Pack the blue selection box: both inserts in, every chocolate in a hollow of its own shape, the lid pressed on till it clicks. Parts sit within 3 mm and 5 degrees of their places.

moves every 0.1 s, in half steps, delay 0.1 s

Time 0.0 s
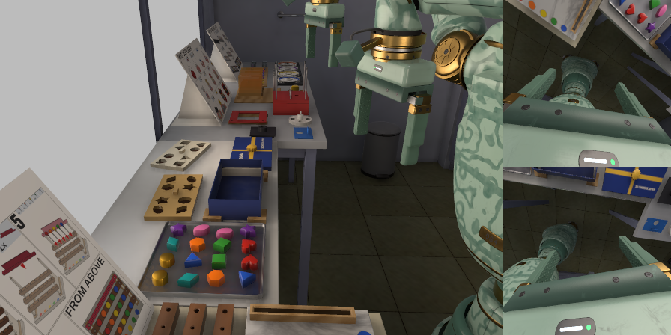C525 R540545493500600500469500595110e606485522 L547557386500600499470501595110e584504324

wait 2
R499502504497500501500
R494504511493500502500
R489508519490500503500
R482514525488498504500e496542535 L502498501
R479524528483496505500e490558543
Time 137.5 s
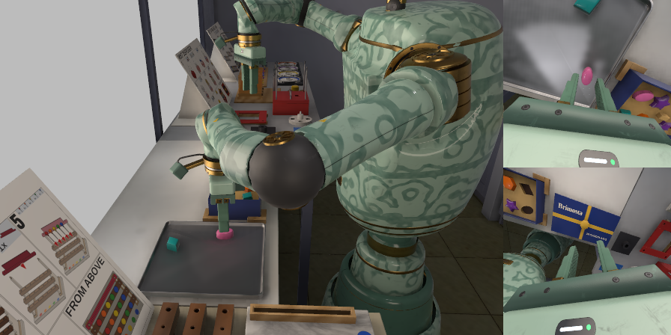C525 R497575538500600500452500588036e541524596 L484617425500600500490500599031e509551358

L502520501500494500500
L500522500
L500518500
L500510500
hold
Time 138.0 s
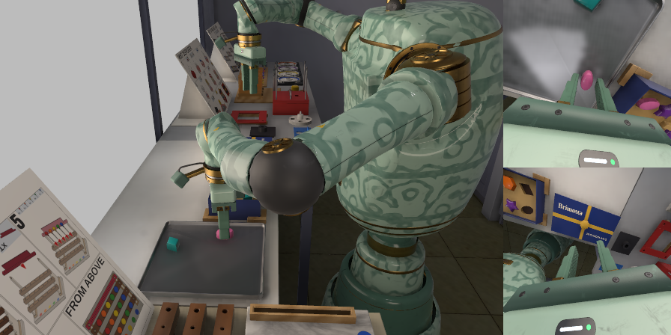C525 R497575538500600500452500588036e541524596 L483622426500600500487500599031e509554359

hold
L502500501500500500489
hold
hold
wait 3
L501476498
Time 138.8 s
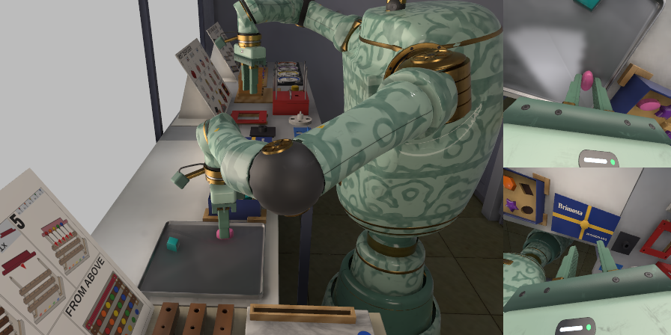C525 R497575538500600500452500588036e541524596 L484622426500600500487500599021e509554359

L502452501500502500500
L501442509500514500500e495478502
L504444518500526500500e490480509
L510452536500534500500
L513462552500536500500
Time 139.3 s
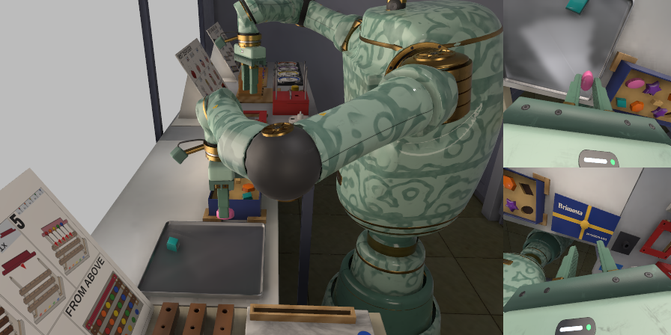C525 R497575538500600500452500588036e541524596 L485608430499600500505500600021e507548361

L515472563501536498500
L515482569498538499500
L515490569500536500500
L515494569500536500500
L518498568500536500500
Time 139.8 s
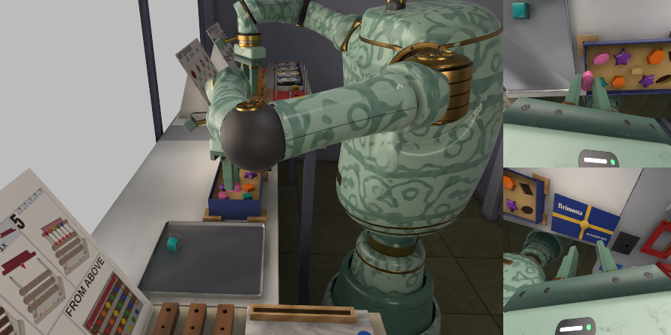C525 R497575538500600500452500588036e541524596 L488604448500600500539500592021e498546377

L518500568500536500500
L517500570502538501500e484516567
L515498569502536501500e487516565
L515498569500536500500e490512567
L517500570500538500500
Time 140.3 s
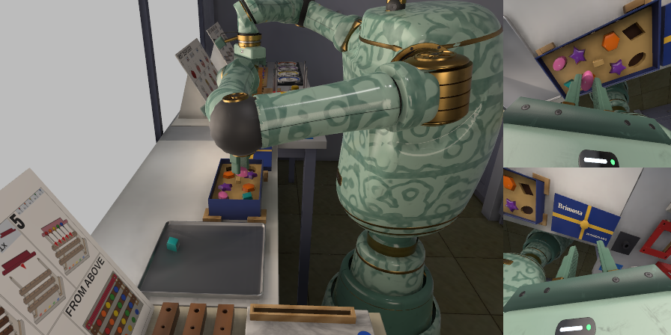C525 R497575538500600500452500588036e541524596 L492604468500600500569500573021e494549395

L517502570502536501500
L518504568502536501500
L516506568502536501500
L514510561502534501500
L511516547500528500500
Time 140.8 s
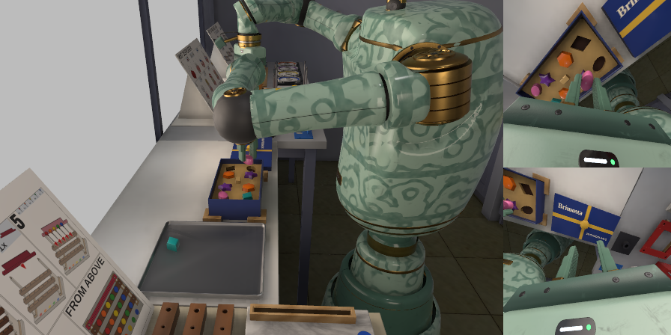C525 R497575538500600500452500588036e541524596 L496605486500600500589500545021e494552414

L508520531500520500500e510528531
L505522515
L501520503501504503500
L501512498
L500504500
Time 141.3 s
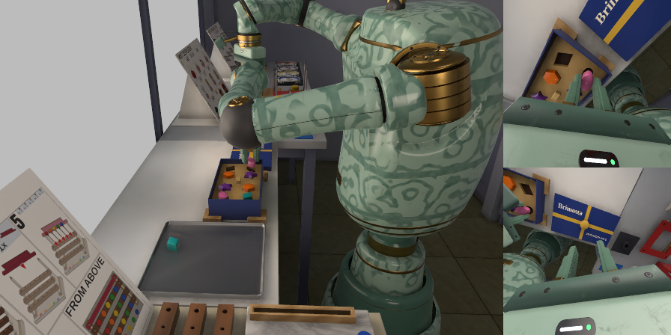C525 R497575538500600500452500588036e541524596 L497610491500600500593500536021e496558418

hold
hold
L503504499500496500500
L503510497
L503510499500498500500
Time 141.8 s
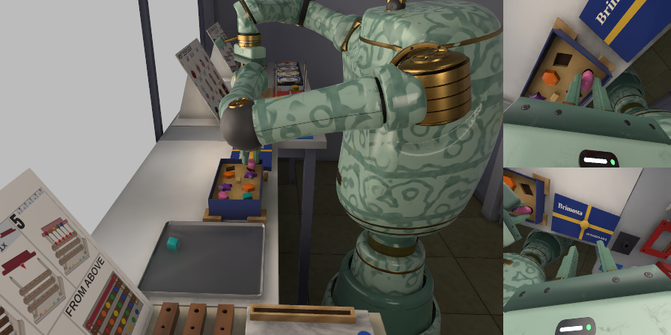C525 R497575538500600500452500588036e541524596 L498612491500600500593500537021e496558418

L500508500
L500508500
L501508498
L501508498
L502508501500500500503
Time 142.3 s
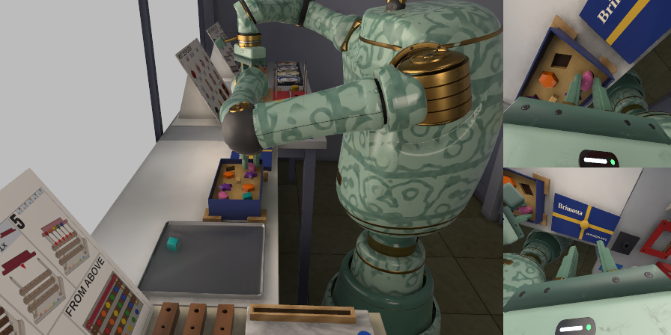C525 R497575538500600500452500588036e541524596 L498614490500600500593500538021e496560418

hold
hold
hold
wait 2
L501478498
L499458497
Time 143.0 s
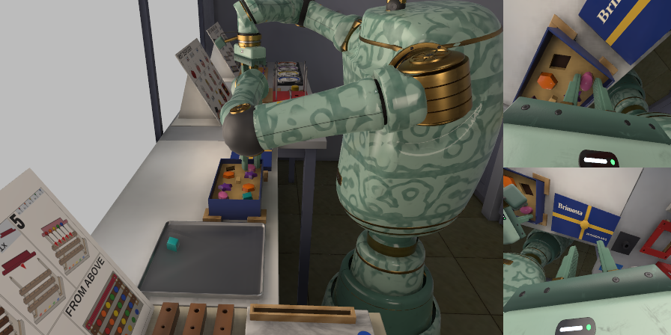C525 R497575538500600500452500588036e541524596 L498613490500600500593500538024e496559418

L495454490500494500500
L489460477500490500508
L477472453500486500500
L462484431500480500500e493492431
L457492420501478498500e497500422
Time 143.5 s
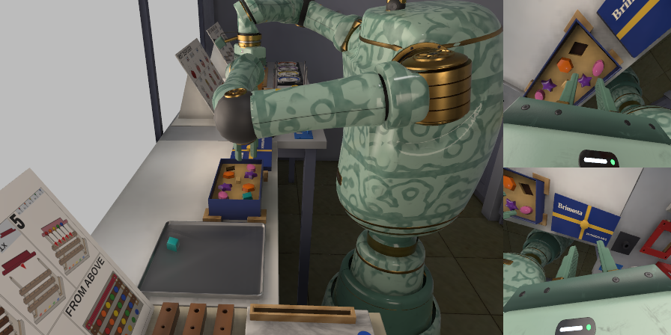C525 R497575538500600500452500588036e541524596 L492604481499600500588500548032e494552408

L454498415501478498500e502498420
L454500415500480500500e506498421
L455498413498480499500e510498425
L455500413498478499500
L453500413500478500500
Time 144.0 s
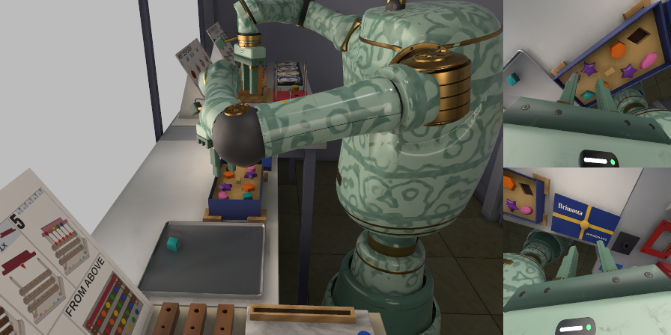C525 R497575538500600500452500588036e541524596 L480604457500600501576499565032e496552386

L453500413500478500500
L454498415497478501500
L454500415497478501500
L456502416500478500500
L456512416500478500500
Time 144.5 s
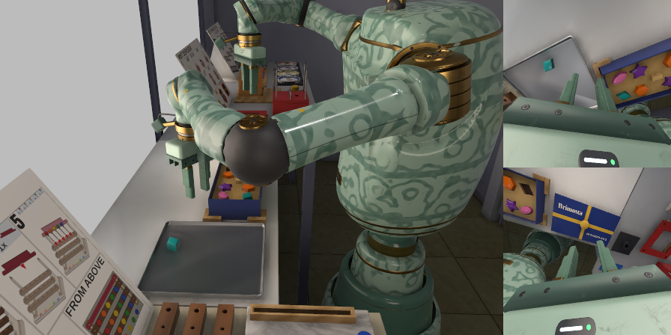C525 R497575538500600500452500588036e541524596 L467604433500600501561499579032e502551369

L456522418500478500500e524518464
L463534433499480502500
L476546451497482501500
L487544472498486499500
L494536487500492500500
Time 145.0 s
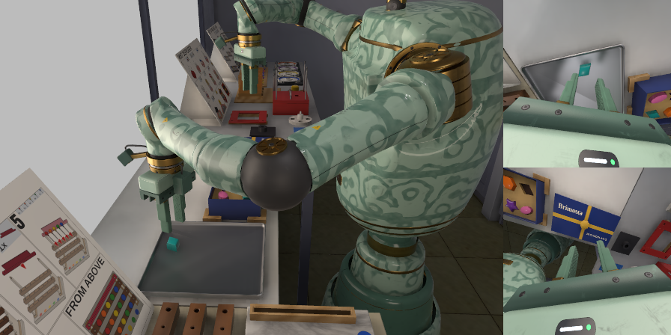C525 R497575538500600500452500588036e541524596 L458614417501600500546500589032e507556363

L499520497499496502500
hold
hold
hold
L499508502
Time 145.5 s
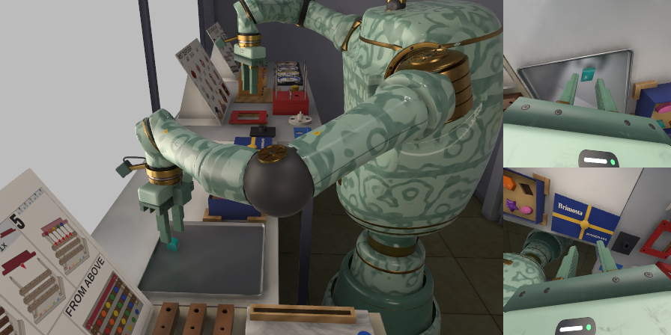C525 R497575538500600500452500588036e541524596 L458617417500600500544500590032e507558363

L499518504
L499522502
L500520500
hold
hold
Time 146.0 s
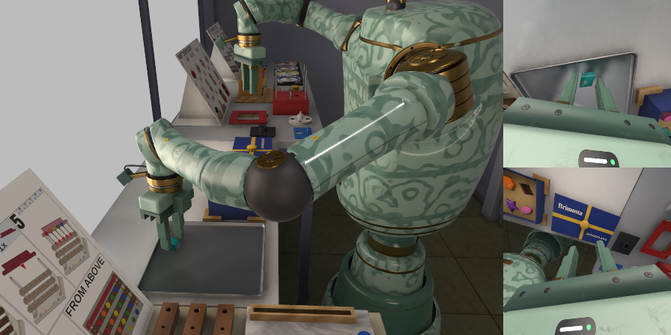C525 R497575538500600500452500588036e541524596 L458622417500600500544500590032e507560365

hold
L500500500500500500489
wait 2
L502498501500500500497
hold
L501500498500500500496
L501500498500500500509
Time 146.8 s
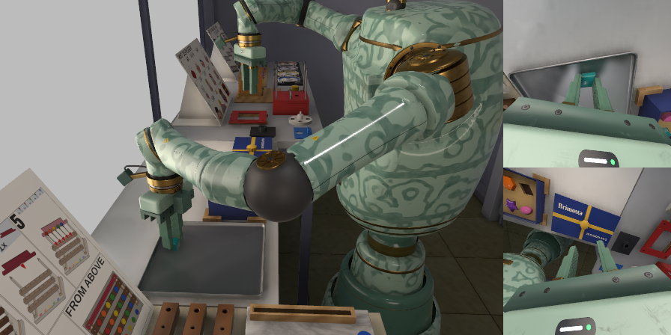C525 R497575538500600500452500588036e541524596 L458622417500600500544500590021e507560365

L500498500500500500490
hold
hold
hold
hold
hold
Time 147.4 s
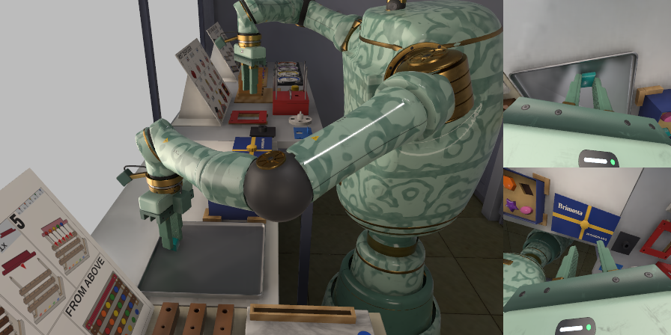C525 R497575538500600500452500588036e541524596 L458622417500600500544500590021e507560365

hold
L502476501
L503452503502502501500
L507436515500512500500
L515430535500526500500
L524444562500532500500
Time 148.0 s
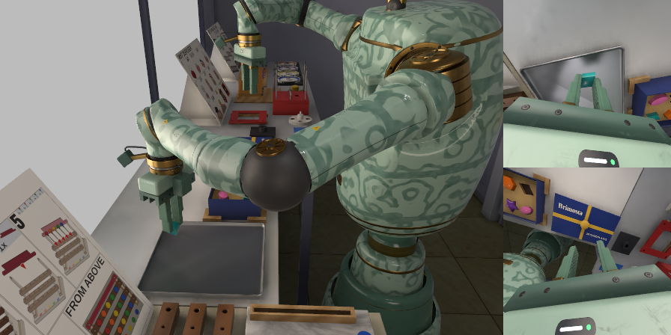C525 R497575538500600500452500588036e541524596 L459609421499600500553500585021e506554365

L531464584498534499500
L533480595498536499500
L536492599501536498500
L536496599502536501500
L536498599502536501500e478512573
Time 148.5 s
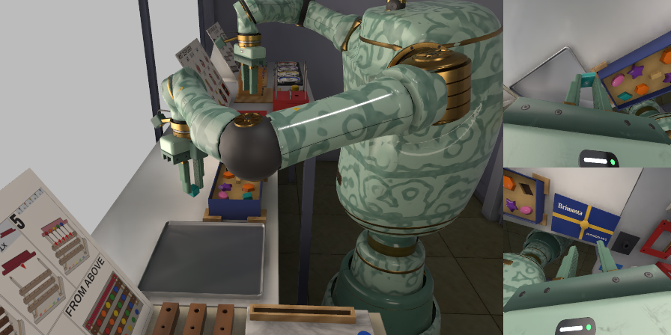C525 R497575538500600500452500588036e541524596 L468603447500600500578500562021e498552380

L536500599500536500500e482514579
L537500601500536500500
L536498600502536501500
L536500599502536501500
L536504594500534500500
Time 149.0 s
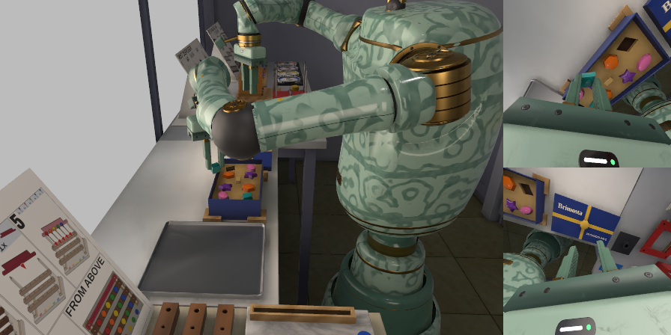C525 R497575538500600500452500588036e541524596 L478604474500600500595500531021e494554404

L532510588500534500500
L526518569502528501500
L520524546502520501500e513530541
L508526520502510501500
L502522505
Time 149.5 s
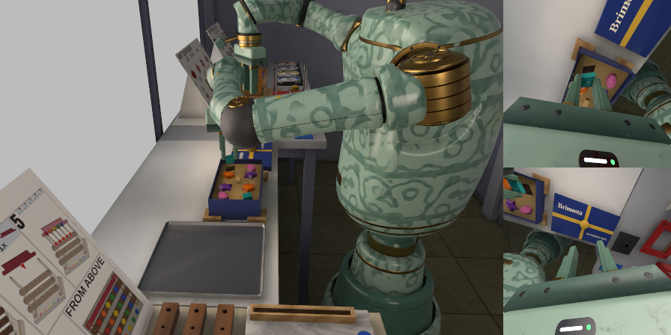C525 R497575538500600500452500588036e541524596 L484609491500600500600500509021e496559419

L500512500
hold
hold
hold
L502504501
L503510503500498500500
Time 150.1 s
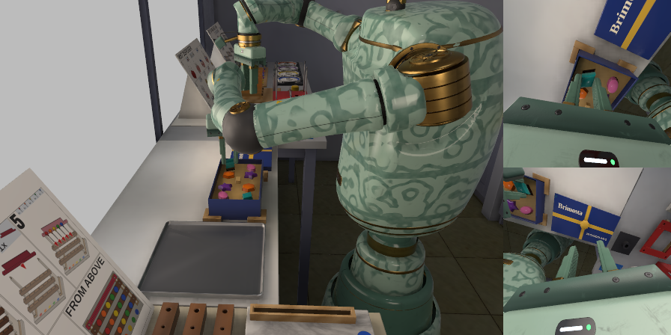C525 R497575538500600500452500588036e541524596 L484611491500600500600500509021e497560419

L502510501
L500508500
L500508500
L503508499
L503508499
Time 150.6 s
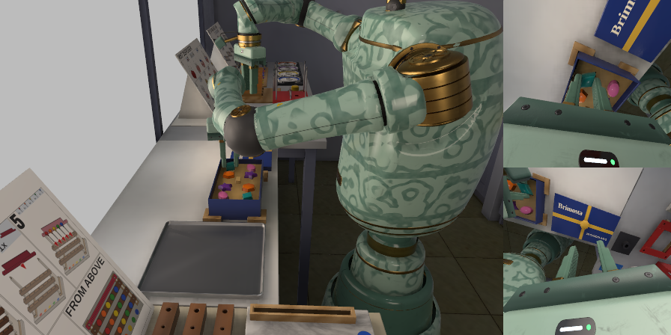C525 R497575538500600500452500588036e541524596 L484614491500600500599500510021e497562420

L500508500500498500510
L500504500500498500503
hold
hold
hold
hold
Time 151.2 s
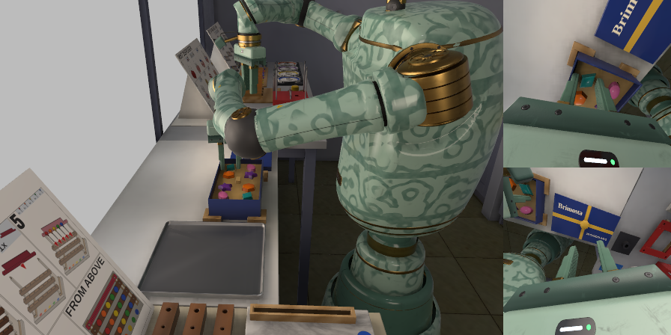C525 R497575538500600500452500588036e541524596 L484615491500600500599500511031e497563420

hold
hold
hold
R503520499500496500512 L500478500
R503544497500492500500 L501458498
R501566496500488500500 L503454491500496500500
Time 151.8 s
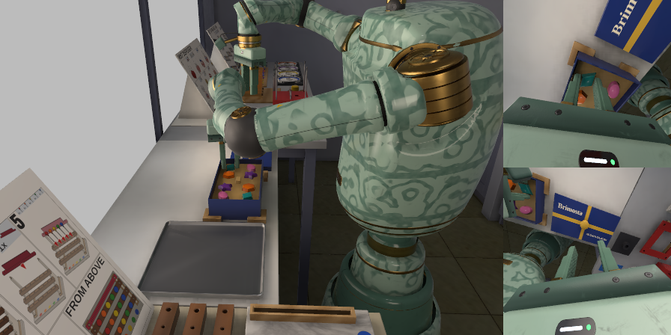C525 R497578538500600500451500587048e540527596 L484611491500600500599500511024e496560419

R501582496500486500500 L505454476500488500512
R502590494500484500500 L505456451500482500500
R502594494501482503500 L507458428500478500500
R502588494501482503500 L509464412498474499500e491470414
R504574495499486502500 L509468405499472497500e499474410
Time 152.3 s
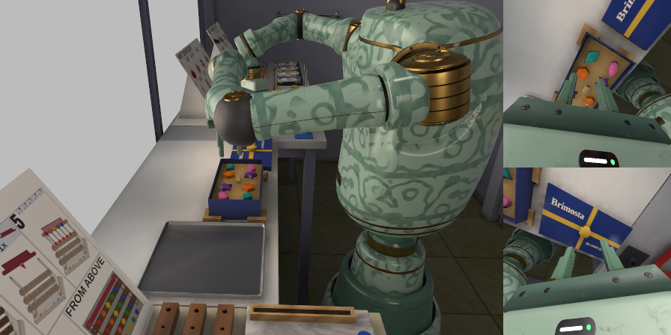C525 R497602537500600500438500579048e537537595 L485600479499600501597501526036e493550404

R503558497499488502500 L510468403499472497500
R501538498499492502500 L512468404499474497500
R501520498 L510470403499474497500
L510470403500472500500
R500498500500500500500 L510468403500472500500e533474410
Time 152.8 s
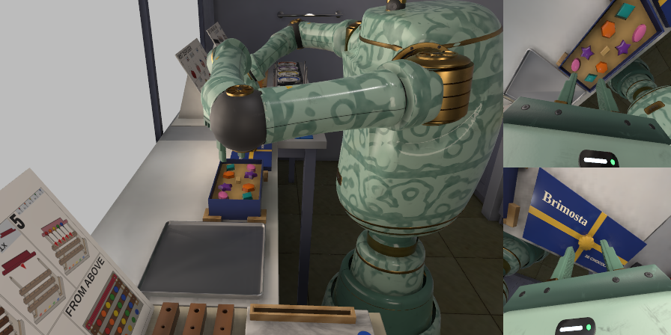C525 R497614536500600500433500574048e537542595 L488591452499600501587500550036e498541377

L510468403499472497500e540476415
L510468403499474497500e547472417
L510468403498474499500e554474417
L511470402498472499500
L509470405499472497500
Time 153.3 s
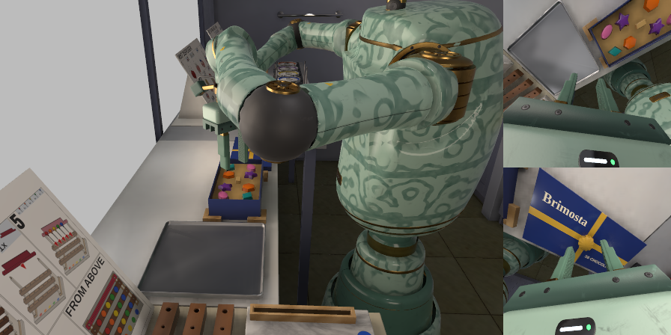C525 R497613536500600500433500574048e537542595 L490583426499600501571500571036e512535354

L509470412499474497500
L509474422498478499500
R502500501 L507482441498484499500
L504488459498490499500
L501494479500494500500
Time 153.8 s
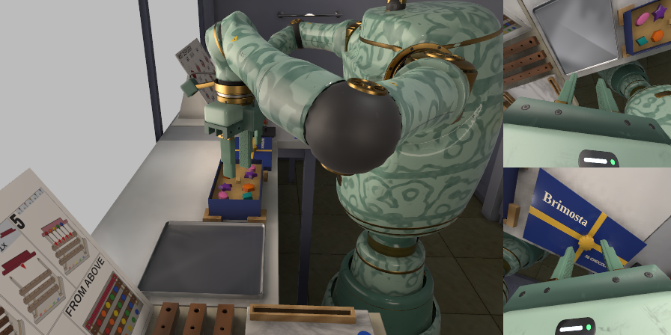C525 R497613536500600500433500574048e537542595 L493576406500600500555500583036e526532341

hold
hold
hold
R501510498
R501520496
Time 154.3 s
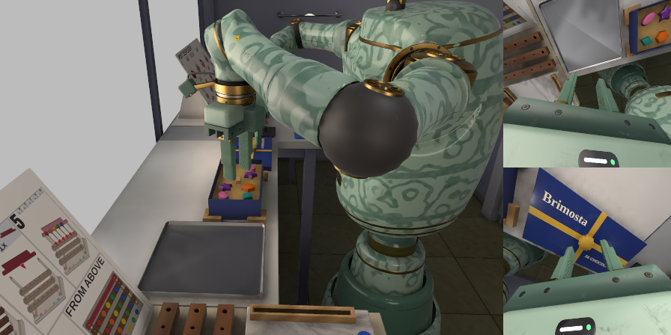C525 R497614536500600500433500574048e536542595 L493576404500600500554500584036e527532341

R503524499
R502522501
R500518500 L503498499
R500514500
hold
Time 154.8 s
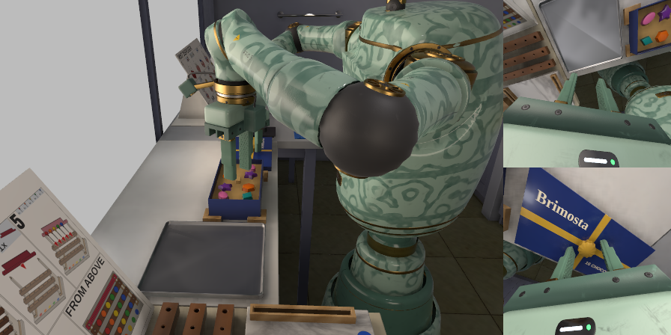C525 R497620536500600500433500574048e536545594 L493575404500600500554500584036e527532341

hold
hold
R500500500500500500460
R501500498500500500460
R503500499500500500471
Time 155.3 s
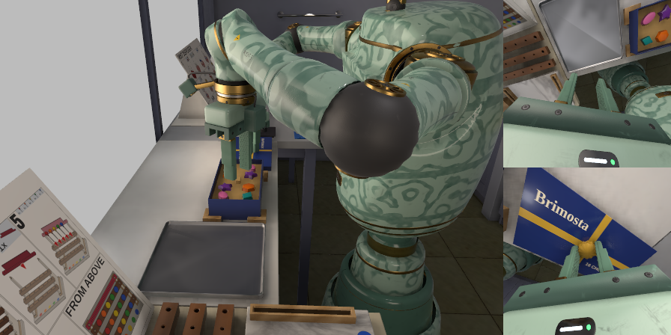C525 R497620536500600500433500574029e535545594 L493575404500600500554500584036e527532341

R502500501
hold
hold
R500488500
R500474500
R500462500
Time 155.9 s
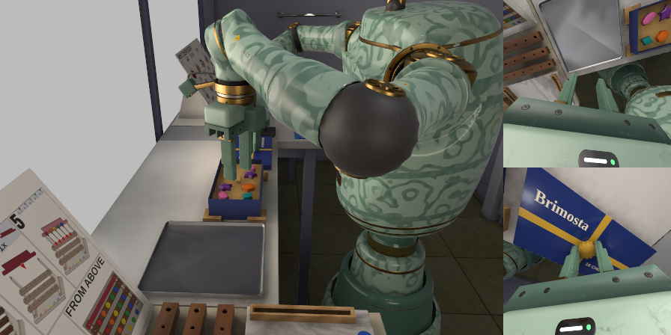C525 R497618536500600500433500574029e536544594 L493576404500600500554500584036e527532341

R501452496
R497442478
R494438453
R491452426
R488472406
